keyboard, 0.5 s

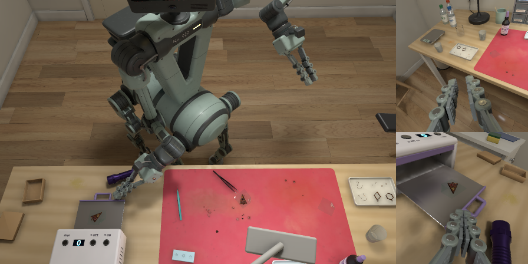R -277 994 425, -75 50 -43, -49 0 87, 0. L 349 772 726, 53 57 -63, -77 0 -64, 16. Camera 1025, -1 83 56, 100 2 0

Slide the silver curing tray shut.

R> a3 f1 s26 i1 q9
